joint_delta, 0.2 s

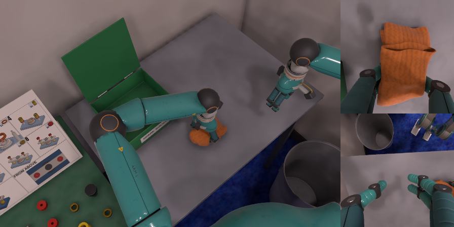R joints 116 74 -63 107 105 -100 -57, 487 -200 151, 0 2 -100, -49 87 2, 41, tips 0 -29 145, 12 28 146, -12 28 147. L joints 128 51 -95 106 -81 74 -65, 478 54 23, 3 2 -100, -82 -57 -3, 15, tips 0 26 146, 12 -6 148, -12 -7 148. Torso joints 354. Base. Camera 4 190 1042, 49 -3 -87, -17 -98 -6

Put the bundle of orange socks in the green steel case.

R500500500500500500500499t500499500i500500500m500500500 L520509518496525525490485t500496500i500506499m500506499
